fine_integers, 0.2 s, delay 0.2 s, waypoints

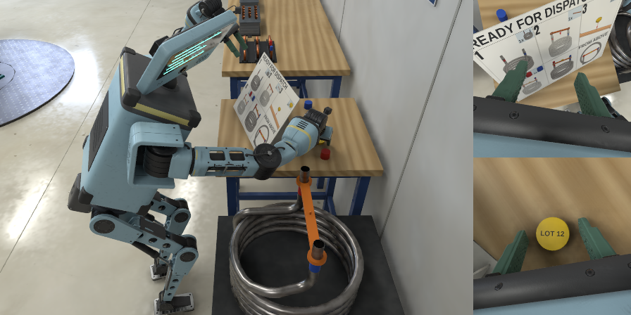R 727 -2 18, 35 41 -84, 77 -63 1, 70. L 461 266 339, 48 -38 -79, -62 -79 0, 66. Base. Camera 90 -1197 1027, 17 75 -64, 97 -24 -2
72737,-205,1834,-25384,-12048,-7540,6961,46085,26631,33902,26313,-9135,9059,6581,0,0,0

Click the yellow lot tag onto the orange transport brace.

72741,-248,1714,-25391,-12035,-7553,2961,46118,26550,33866,26310,-9133,9060,6581,-3,4,0
